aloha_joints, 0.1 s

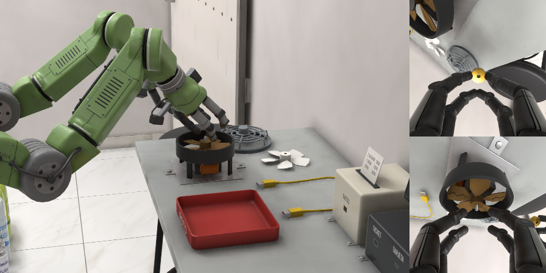R joints -24 8 37 88 39 -116 -51, 605 34 98, 57 25 -78, -40 91 0, 36, tips 18 -26 147, 18 26 146, -18 26 146, -18 -26 147. L joints 1 -22 70 78 149 103 102, 602 202 94, 66 -1 -75, -52 71 -47, 19, tips 18 18 146, 18 -16 146, -18 -6 146, -18 4 146. Torso joints 647. Base. Camera 211 -1291 609, 26 90 -36, 96 -28 0
[0.018, -0.378, 1.222, 1.364, 2.604, 1.795, 1.774, 0.15, 0.018, 0.018, 0.146, 0.018, -0.016, 0.146, -0.018, -0.006, 0.146, -0.018, 0.004, 0.146, -0.414, 0.140, 0.642, 1.543, 0.674, -2.018, -0.899, 0.29, 0.018, -0.026, 0.147, 0.018, 0.026, 0.146, -0.018, 0.026, 0.146, -0.018, -0.026, 0.147, 0.647, 0.000, 0.000, 0.000]

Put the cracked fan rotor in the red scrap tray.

[0.017, -0.380, 1.219, 1.368, 2.603, 1.791, 1.779, 0.03, 0.018, 0.004, 0.140, 0.018, 0.005, 0.137, -0.018, 0.017, 0.134, -0.018, -0.019, 0.133, -0.411, 0.125, 0.620, 1.550, 0.653, -1.972, -0.925, 0.29, 0.018, -0.026, 0.147, 0.018, 0.027, 0.147, -0.018, 0.027, 0.147, -0.018, -0.026, 0.147, 0.647, 0.000, 0.000, 0.000]
